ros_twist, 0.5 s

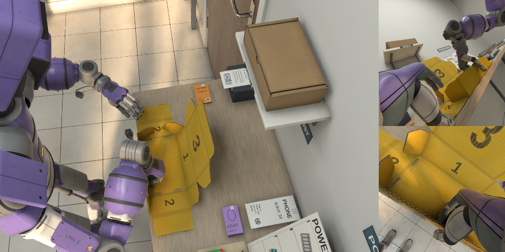R 307 -32 19, -46 1 -89, 89 -1 -46, 11, tips 15 31 124, 20 57 124, 4 58 123, -12 57 122. L 292 189 51, 47 -53 -71, -46 53 -71, 65, tips 15 -7 124, 21 -87 126, 4 -87 125, -13 -88 122. Base. Camera 392 -522 1214, 7 47 -88, 98 -18 -2

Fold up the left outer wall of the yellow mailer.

right_twist: {linear: {x: 0.000, y: 0.000, z: 0.000}, angular: {x: 0.00, y: 0.00, z: 0.00}}
right_gripper: {position: 0.013}
right_thumb: {thumb_x: 0.000, thumb_y: 0.000, thumb_z: 0.000}
right_index: {index_x: 0.000, index_y: 0.000, index_z: 0.000}
right_middle: {middle_x: 0.000, middle_y: 0.000, middle_z: 0.000}
right_ring: {ring_x: 0.000, ring_y: 0.000, ring_z: 0.000}
left_twist: {linear: {x: 0.014, y: -0.044, z: -0.008}, angular: {x: -0.06, y: -0.07, z: 0.33}}
left_gripper: {position: 0.066}
left_thumb: {thumb_x: 0.000, thumb_y: 0.000, thumb_z: 0.000}
left_index: {index_x: 0.000, index_y: 0.000, index_z: 0.000}
left_middle: {middle_x: 0.000, middle_y: 0.000, middle_z: 0.000}
left_ring: {ring_x: 0.000, ring_y: 0.000, ring_z: 0.000}
cmd_vel: {linear: {x: 0.000, y: 0.000}, angular: {z: 0.000}}
